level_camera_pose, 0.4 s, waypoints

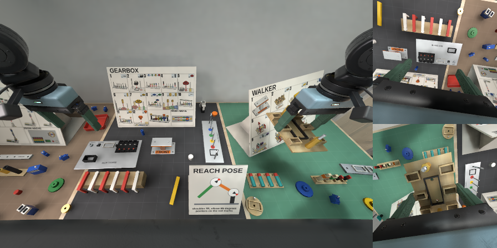R 333 289 240, 0 100 0, -100 0 -6, 99. L -327 283 242, 1 100 1, -100 0 10, 110. Base. Head 0 49. Camera 1309, 0 76 65, 100 0 0
R583572310500600500400500494099 L418571311501600501400500510110 B500500500 E500500

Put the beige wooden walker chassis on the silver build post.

R583572310500600501400500494089 L418571310 B500566502
